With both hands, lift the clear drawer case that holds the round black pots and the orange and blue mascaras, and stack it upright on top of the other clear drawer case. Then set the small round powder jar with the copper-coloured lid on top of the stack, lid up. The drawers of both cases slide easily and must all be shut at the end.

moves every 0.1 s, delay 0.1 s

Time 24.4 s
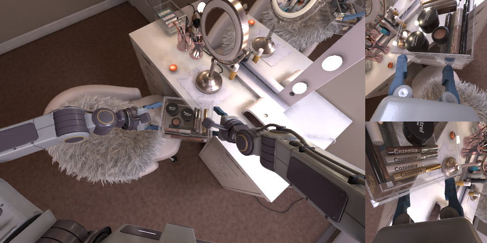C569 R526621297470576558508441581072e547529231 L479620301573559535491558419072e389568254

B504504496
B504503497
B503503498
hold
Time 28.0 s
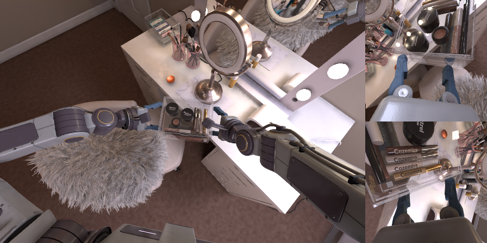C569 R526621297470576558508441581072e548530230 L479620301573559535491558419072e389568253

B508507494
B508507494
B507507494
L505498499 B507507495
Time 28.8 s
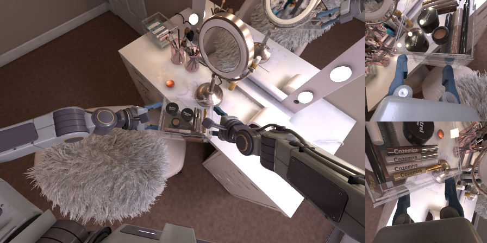C569 R526621297470576558508441581072e548530230 L479620301573559535491558419072e389568253

B504504497
B503503498
hold
B501501499
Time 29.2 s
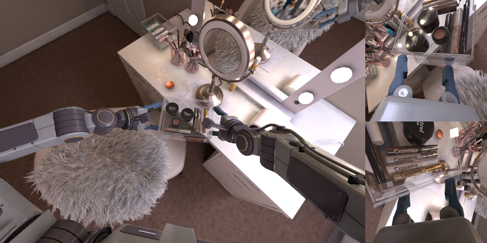C569 R526621297470576558508441581072e547530231 L479620301573559535491558419072e389568254

B502501499
B503503498
hold
B501502499
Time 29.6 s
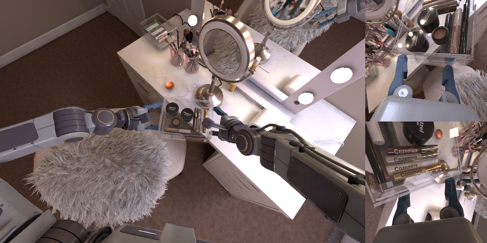C569 R526621297470576558508441581072e548530230 L479620301573559535491558419072e389568253

B501501499
B502503498
B502504497
B503506497
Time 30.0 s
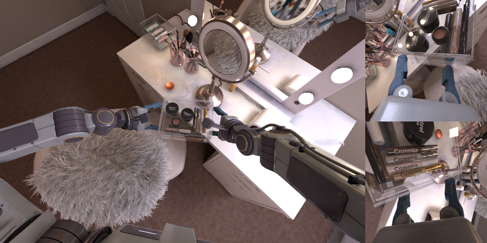C569 R526621297470576558508441581072e547530230 L479620301573559535491558419072e388568254

B503507496
B504507496
B504508495
B504509495
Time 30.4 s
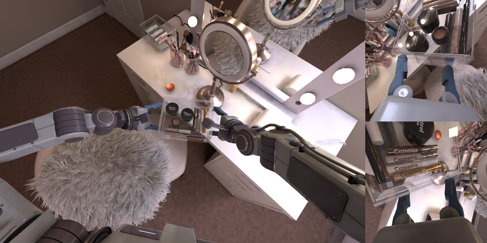C569 R526621297470576558508441581072e548530230 L479620301573559535491558419072e389568253

B504509495
B505509495
B505509495
B505509495
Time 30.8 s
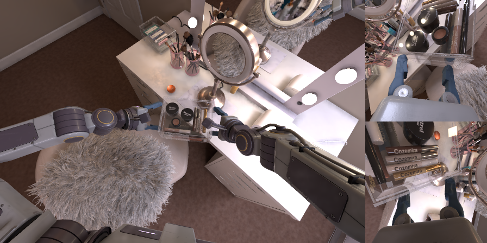C569 R526621297470576558508441581072e548530230 L479620301573559535491558419072e389568253

B504508495
B503507495
B503506496
B503506497
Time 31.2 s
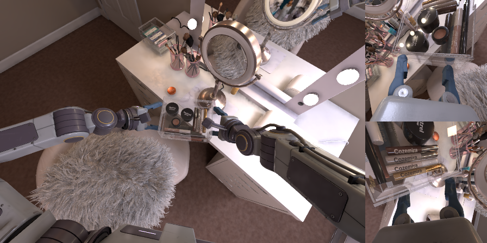C569 R526621297470576558508441581072e548530230 L479620301573559535491558419072e389568253

B502505498
B501503498
hold
B501500500
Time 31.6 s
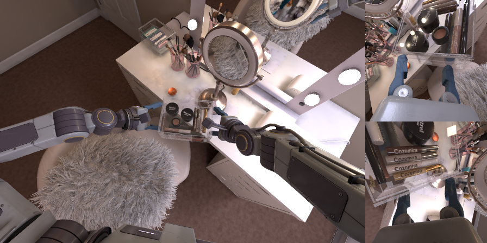C569 R526621297470576558508441581072e548530231 L479620301573559535491558419072e389568254

B501501500
B501503498
B502505497
B503506497
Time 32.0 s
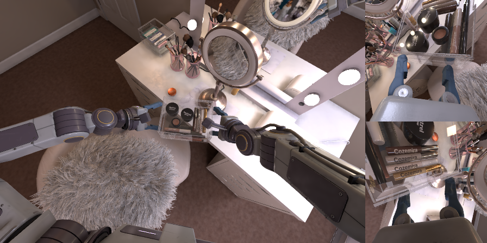C569 R526621297470576558508441581072e547529231 L479620301573559535491558419072e388568254

B504507497
B504507496
B504508495
B504509494
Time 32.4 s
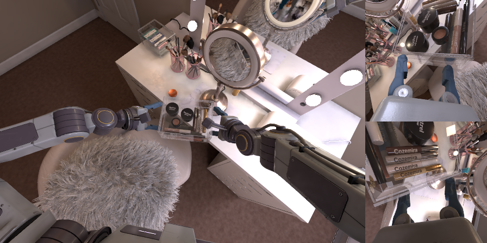C569 R526621297470576558508441581072e547530231 L479620301573559535491558419072e388568254

B504509494
B505509495
B505509495
B504509495
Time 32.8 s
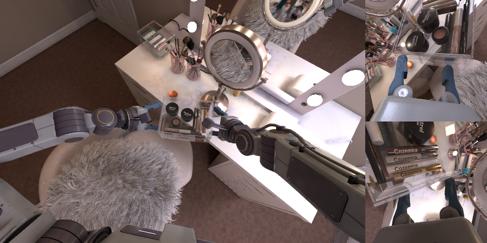C569 R526621297470576558508441581072e548530230 L479620301573559535491558419072e389568253

B504508495
B504507496
B503507496
B502506497
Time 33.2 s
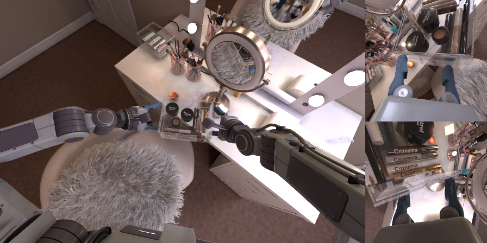C569 R526621297470576558508441581072e548530230 L479620301573559535491558419072e389568253

B502504498
B502502499
hold
B500501499
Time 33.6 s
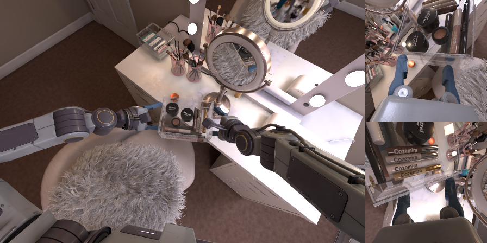C569 R526621297470576558508441581072e547530230 L479620301573559535491558419072e388568254

B500502499
B501503498
B502504498
B503506497
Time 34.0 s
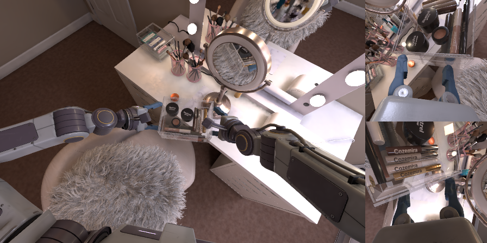C569 R526621297470576558508441581072e547530231 L479620301573559535491558419072e388568254

B504507496
B504508495
B504508495
B504508495
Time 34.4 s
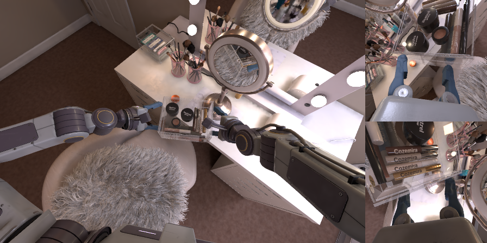C569 R526621297470576558508441581072e548530230 L479620301573559535491558419072e389568253

B505509495
B505509495
B504509495
B504509495
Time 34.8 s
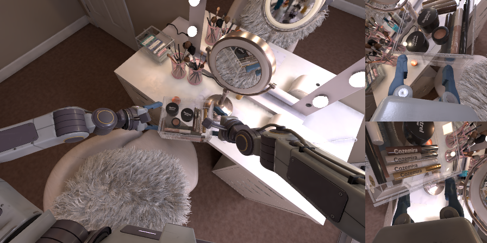C569 R526621297470576558508441581072e548530230 L479620301573559535491558419072e389568253

B504509495
B504508496
B503506496
B503505497
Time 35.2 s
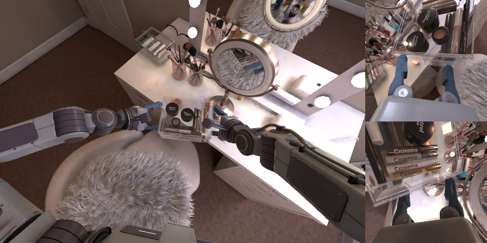C569 R526621297470576558508441581072e548530230 L479620301573559535491558419072e389568253

B502504498
B501503498
hold
hold
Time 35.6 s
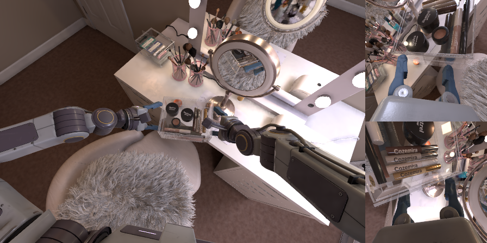C569 R526621297470576558508441581072e548530231 L479620301573559535491558419072e389568254

B501501500
B502503499
B502505497
B503506496
